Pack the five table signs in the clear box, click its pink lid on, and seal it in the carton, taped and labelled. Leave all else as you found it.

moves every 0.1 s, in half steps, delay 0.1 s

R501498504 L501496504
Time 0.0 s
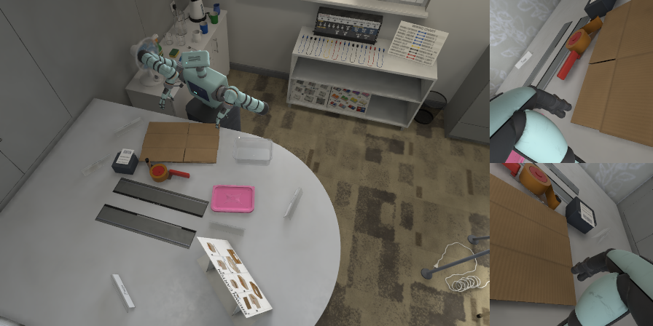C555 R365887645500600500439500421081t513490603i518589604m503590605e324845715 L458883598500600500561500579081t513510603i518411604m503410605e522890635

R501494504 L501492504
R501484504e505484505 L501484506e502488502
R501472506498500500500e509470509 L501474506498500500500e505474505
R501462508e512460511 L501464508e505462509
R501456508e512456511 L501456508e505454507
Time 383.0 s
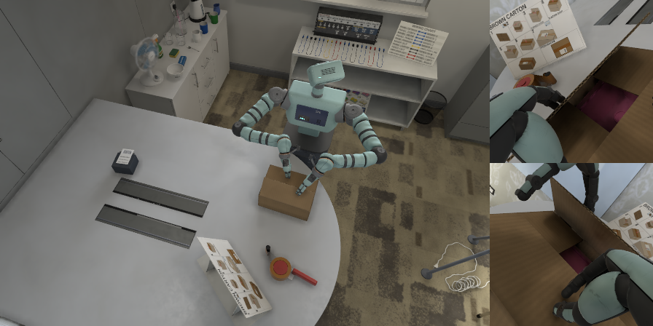C555 R557893503520598491489493401001t512530605i513551606m505536562e486863567 L574884481481596520559495581081t513522597i519400597m504398598e669846503

L501560508494498503500m499504502
Rt500495501 L498554500496498503500m499504503
Rt500494501 L498536498500500502500m498504503
L500516498i500497499
Rt500494500 Li500496498
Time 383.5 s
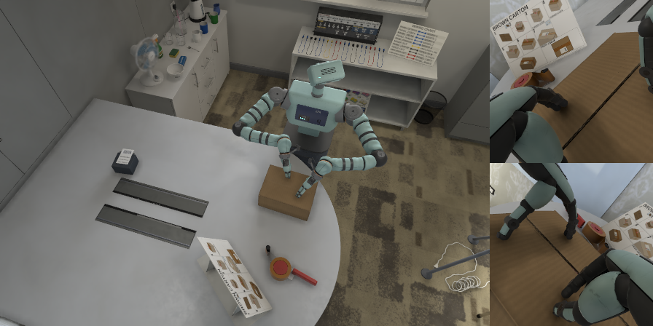C555 R557893503520598491489493401001t512530605i513551606m505536562e486863567 L574894482477596515558501581081t513522597i517404599m504400599e671853503

hold
Li500498499m498501501
R502500502 L500496498
R502464502 L500460498m497501501
R502424502t500491501i499503500 L500420498502498498500t500498501i500503502m498503502
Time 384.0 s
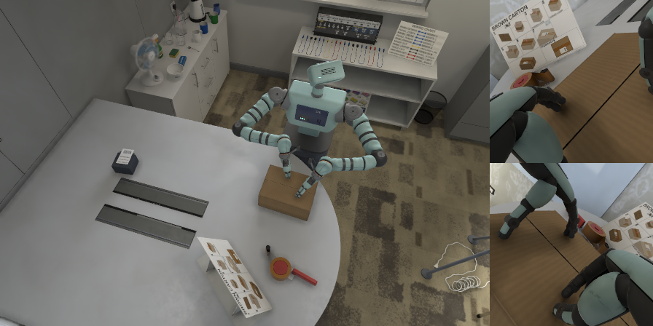C555 R557890503520598491489493401004t512526605i513549605m505536562e486861566 L574890481478596515558501581081t513522597i518400597m504400600e671850503

R498408500499500496500t500491500i499511500 L504410497t500492505i500509505m500509505
R496412499499500492500t500489500i499518500 L512416496500496500500t500488506i500512507m501510504
R491426493498500484500t500487500i500518500 L519438491500494500500i500512506m501498499
R486438486495500476500t500485500i500517500e488504514 L526462482500492500500t500494503i500512503
R481450478494500471500t500483500i500516500 L531480476500488500500t500493502i500511501
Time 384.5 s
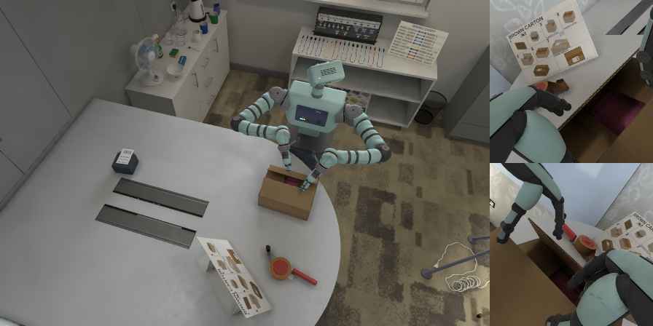C555 R555868500531594489488492401031t512509605i513571606m505536562e484851567 L578872478477596514554500584081t513511603i517415605m503404602e673839504

R476458473493500467500t500484500i500513500 L534490469502486500500t500490502i500511500
R476460473493500465500t501485498i501513498 L534494469502486500500t500489501i500511500
R478462473493500465500 L536496471500486500500t500490500i500511500
R478462475493500465500i500504499 L539496473500486502500t500492500i500505500
R479460477493500465500 L539494473500486502500i500504500
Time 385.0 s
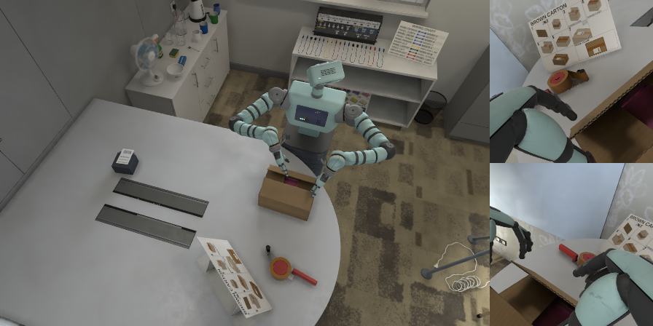C555 R550857492560578485486491401060t513490603i513589604m505536562e481857571 L587871469475596512542499591067t513496606i517431605m503401601e680838506

R479460477493502465500 L537494473500488500500t500497498
R478462475493502465500 L536496471500488500500t500497499i501500500m500501500
R480464472493500465500 L536496471500486500500t500494500i500506499m500506502
R480462472493500465500 L536496471500486500500t500498500i500501500m500503502
R480462474493502465500 L536496471500486500500t500497500i500499500m500507504
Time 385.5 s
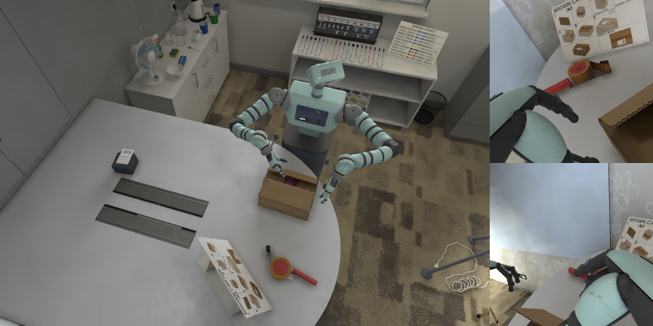C555 R544846484583553481483491402060t513489603i513589604m505536562e483864571 L598870460473596509530499595057t513490605i518436605m503405602e685838509

R478462475491502465500 L538494471500486500500m500511503
R481462476491500465500 L537494473500486500500m500512502
R481462476493500465500 L537494473498486500500m500510501
R480462474493502465500 L537496473498486500500m500511500
R482462474493502465500 L536496471500486500500m500512500
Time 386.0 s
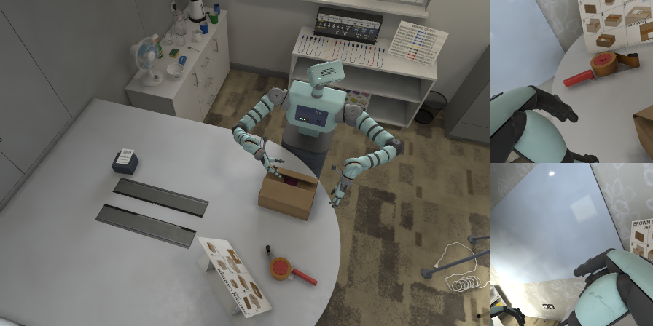C555 R539834476595521478479491403060t513489603i513589604m505536562e487869568 L608869452471596505517499599049t513489604i518433605m504421605e688837511

R482462474493500465500 L536494471500486500500m500512500
R482462474493500465500 L536494471500486500500t500491499i500506499m500501500
R482462474493502465500 L537494473500486502500t501480497i500513499m500502500
R483462476493502465500 L537494473500488502500t500501500i500499500
R483460476493502465500 L537494473500486500500m500504500
